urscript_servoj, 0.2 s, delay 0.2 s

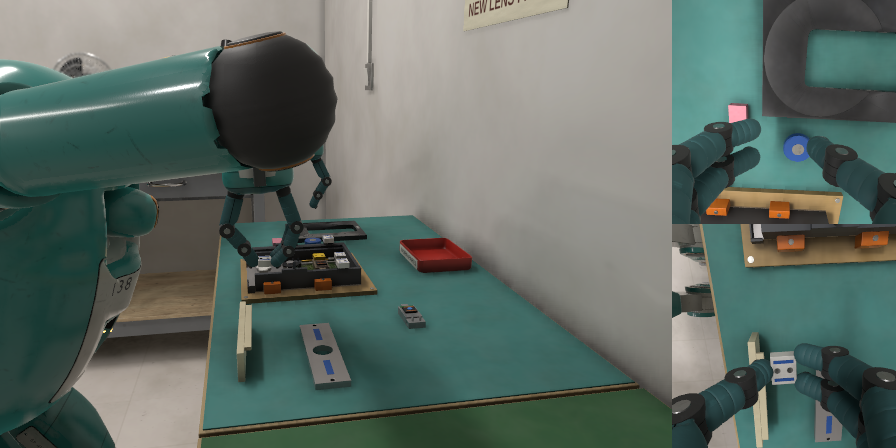R joints 112 57 -64 132 101 -94 96, 346 -81 102, 4 0 -100, 100 8 4, 14, tips 0 -16 146, 12 15 146, -12 15 146. L joints 86 93 -50 122 -78 92 57, 411 309 88, -1 0 -100, 100 7 -1, 33, tips 0 25 145, 12 -24 146, -12 -25 147. Torso joints 406. Base. Camera 372 -767 324, 10 96 -26, 99 -10 0
servoj([1.9512, 0.9888, -1.1217, 2.2973, 1.7713, -1.6368, 1.6800]) # right
rq_move(227) # right
set_thumb([0.000, -0.016, 0.146]) # right
set_index([0.012, 0.015, 0.146]) # right
set_middle([-0.012, 0.015, 0.146]) # right
servoj([1.4951, 1.6280, -0.8775, 2.1356, -1.3561, 1.6140, 0.9875]) # left
rq_move(189) # left
set_thumb([0.000, 0.025, 0.145]) # left
set_index([0.012, -0.024, 0.146]) # left
set_middle([-0.012, -0.025, 0.147]) # left
set_torso([0.406])
set_base([0.000, 0.000, 0.0000])

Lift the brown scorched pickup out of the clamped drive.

servoj([1.8759, 1.3226, -1.0501, 2.4494, 1.8766, -1.6170, 1.5025]) # right
rq_move(255) # right
set_thumb([0.000, -0.010, 0.144]) # right
set_index([0.012, 0.011, 0.145]) # right
set_middle([-0.012, 0.010, 0.144]) # right
servoj([1.6557, 1.3332, -0.9505, 2.1246, -1.4020, 1.7047, 1.2687]) # left
rq_move(188) # left
set_index([0.012, -0.025, 0.146]) # left
set_base([0.000, 0.000, -0.0001])
